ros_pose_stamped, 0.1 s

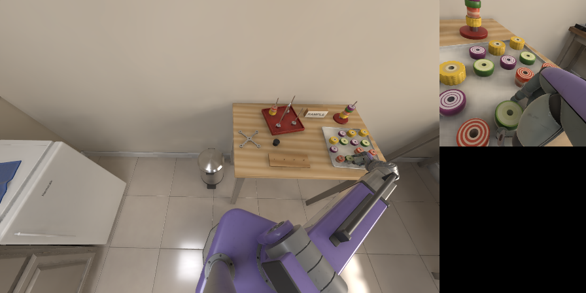R 656 -334 20, 25 36 -90, 82 -57 0, 21, tips 15 22 122, 16 80 123, 6 36 87, -9 31 78, -18 32 70. Base. Camera 20 195 811, 49 19 -85, 36 -93 0
pose: {position: {x: 0.6558, y: -0.3340, z: 0.0199}, orientation: {x: -0.862, y: -0.453, z: -0.199, w: 0.106}}
gripper: {position: 0.0208}
thumb: {thumb_x: 0.0151, thumb_y: 0.0222, thumb_z: 0.1221}
index: {index_x: 0.0155, index_y: 0.0800, index_z: 0.1232}
middle: {middle_x: 0.0064, middle_y: 0.0360, middle_z: 0.0870}
ring: {ring_x: -0.0090, ring_y: 0.0312, ring_z: 0.0782}
little: {little_x: -0.0182, little_y: 0.0317, little_z: 0.0698}
base: {forward: 0.0000, left: 0.0000, turn_left: 0.000}

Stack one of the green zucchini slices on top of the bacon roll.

pose: {position: {x: 0.6559, y: -0.3341, z: 0.0198}, orientation: {x: -0.862, y: -0.453, z: -0.199, w: 0.106}}
gripper: {position: 0.0034}
thumb: {thumb_x: 0.0153, thumb_y: 0.0270, thumb_z: 0.1213}
index: {index_x: 0.0155, index_y: 0.0750, index_z: 0.1232}
middle: {middle_x: 0.0064, middle_y: 0.0341, middle_z: 0.0833}
ring: {ring_x: -0.0081, ring_y: 0.0302, ring_z: 0.0743}
little: {little_x: -0.0162, little_y: 0.0307, little_z: 0.0658}
